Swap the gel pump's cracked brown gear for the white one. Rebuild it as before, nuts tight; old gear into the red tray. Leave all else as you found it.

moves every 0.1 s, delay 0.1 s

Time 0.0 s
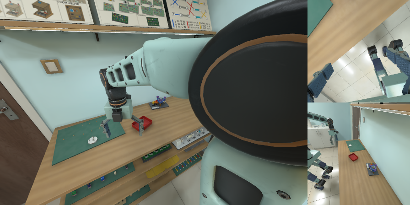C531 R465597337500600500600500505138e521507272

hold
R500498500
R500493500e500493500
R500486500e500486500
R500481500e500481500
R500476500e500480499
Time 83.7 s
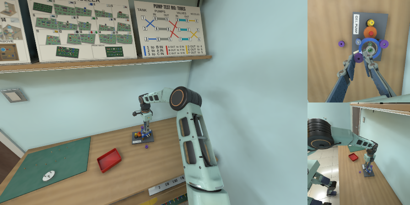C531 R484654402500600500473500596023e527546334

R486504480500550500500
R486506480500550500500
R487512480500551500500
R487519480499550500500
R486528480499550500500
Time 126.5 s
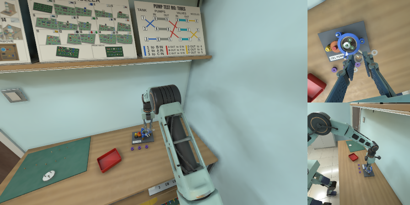C531 R493655401499600501599500516025e510540327

R534522468
R529530472499500499500
R525536476
R519537482
R514535487
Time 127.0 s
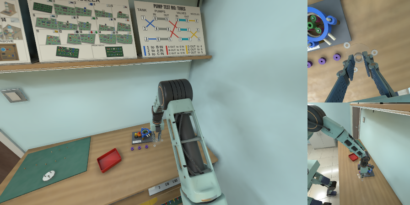C531 R507671387500600500599500516025e516538326

R507527494
R502521498
R500515500
R499510500
hold
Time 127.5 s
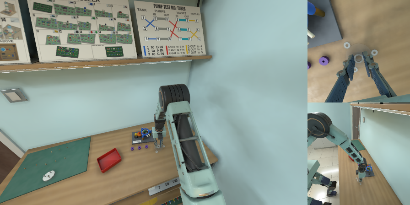C531 R509682385500600500599500516025e516543331

hold
R500502500
R500501500500500500512
hold
hold
hold
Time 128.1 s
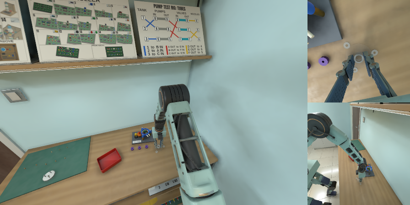C531 R509682385500600500599500516036e516543331

R499497501
R499488501
R499478501500499500500
R495466504500494500500
R488459509500488500540
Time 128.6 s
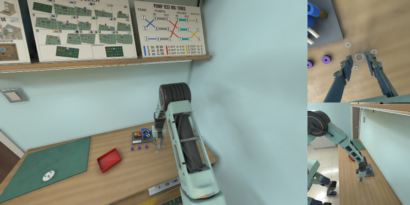C531 R509675386500600500598500518037e516538327

R480460517500480500540
R473466523499472500540
R467475528499466500540
R464483531500462500540
R462490532500461500527
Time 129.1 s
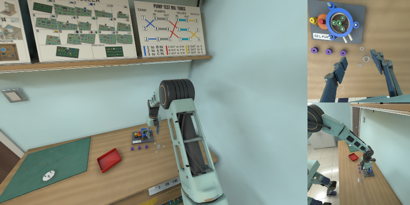C531 R495657397500600500579500562082e515540328

R464495530500463500500
R472506523500471501500
R481515516501480501500
R491517508501491501500
R497512502501498500500
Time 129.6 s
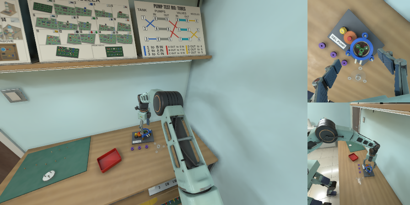C531 R481659410500600499536501593102e511553336

R500506500
R500504500
hold
hold
hold
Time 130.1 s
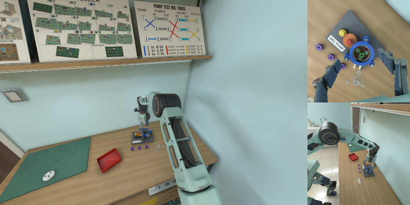C531 R480661410500600500536500593102e511554336

R500506500
R500514500
R500517500
R500515500
R500511500
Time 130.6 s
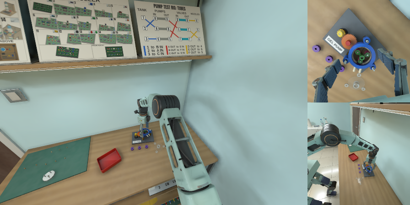C531 R480668410500600500536500593102e510557338

R500508500
hold
hold
R500500500500500500460
R500500500500500500460
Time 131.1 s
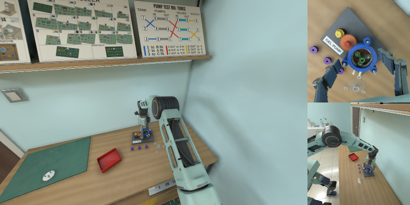C531 R480670410500600500536500593099e510558338

R500500500500500500460
R500500500500500500460
R500500500500500500490
R500500500500500500490
R500500500500500500490
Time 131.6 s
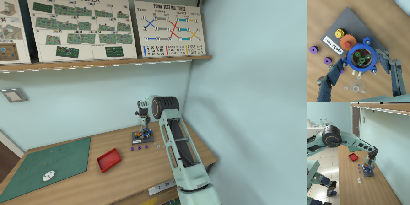C531 R480670410500600500536500593089e510558338

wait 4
R500489500
R500477499
R501465494
R501462486
R502475467
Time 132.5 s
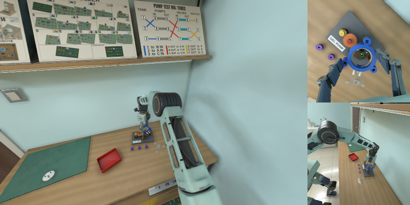C531 R480657407500600500536500593089e512549334

R502492454
R502505447
R502509447
R503517450
R503526452
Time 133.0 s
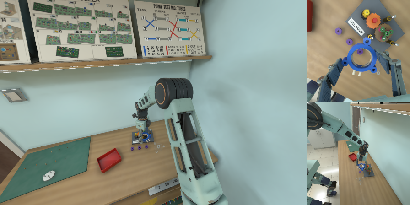C531 R481659381500600501536499593089e513533321

R502530456
R502532458
R502531464
R502530470
R500526483
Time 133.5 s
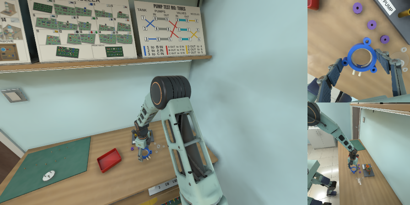C531 R482676360500600500536500593089e509532319

R500522494
R500516499
R500510500
R500504500
hold
